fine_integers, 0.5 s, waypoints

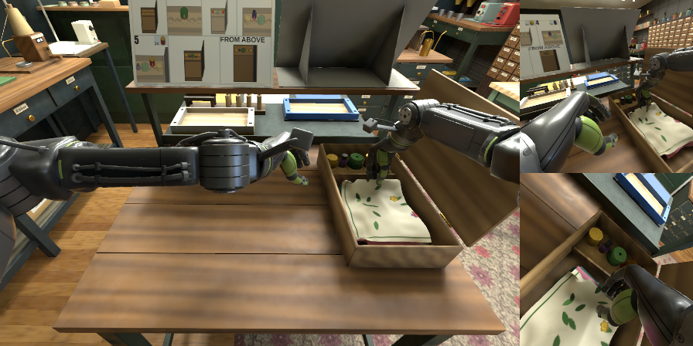R 637 -335 76, -34 -1 -94, 94 3 -34, 24, tips 15 27 124, 21 67 125, 4 66 125, -12 67 122, -27 68 110. L 489 -81 226, 17 -59 -79, -96 9 -27, 31, tips 15 -24 124, 21 -69 125, 4 -70 125, -12 -70 121, -27 -72 109. Base. Head 0 40. Camera 109 10 541, 76 -1 -65, 0 -100 1
63738,-33465,7601,-20011,-20728,3557,2427,1521,2714,12427,2080,6668,12518,369,6614,12518,-1227,6705,12181,-2721,6848,10958,48866,-8140,22578,17597,-21010,8615,3057,1533,-2393,12395,2073,-6945,12539,393,-6955,12502,-1246,-6985,12149,-2731,-7204,10884,0,0,0,-7,6994

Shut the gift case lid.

64159,-33435,8536,-20269,-20979,3169,2431,1532,2677,12435,2099,6680,12536,372,6686,12516,-1208,6733,12178,-2718,6866,10959,48871,-8137,22576,17595,-21009,8617,3051,1530,-2402,12395,2072,-6950,12538,443,-7011,12476,-1244,-6990,12146,-2723,-7210,10881,-4,-4,0,-7,7001
